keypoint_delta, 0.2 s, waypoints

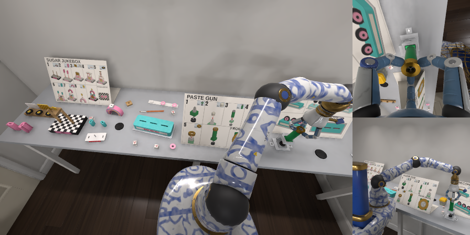R 615 620 389, -1 100 0, -70 -1 -72, 32, tips 0 -24 132, 20 11 131, -21 11 131. Base. Camera 779, 0 79 61, 100 0 0

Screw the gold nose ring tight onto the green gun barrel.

R500499500491500490511501510t500503499i497498499m503497499 B500500500
